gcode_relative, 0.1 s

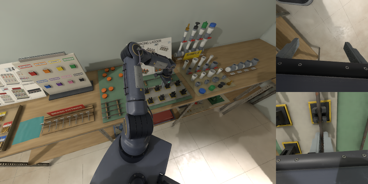R 35 -669 53, 0 0 -100, 66 -75 0, 7. L 315 363 263, 0 0 -100, 0 100 0, 110. Base. Head -66 54. Camera 1 -68 745, 24 -53 -81, -91 -41 0

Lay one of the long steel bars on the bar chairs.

T1 G91 G1 X0.0 Y0.0 Z0.0 A0.0 B0.0 C0.0 S0.3
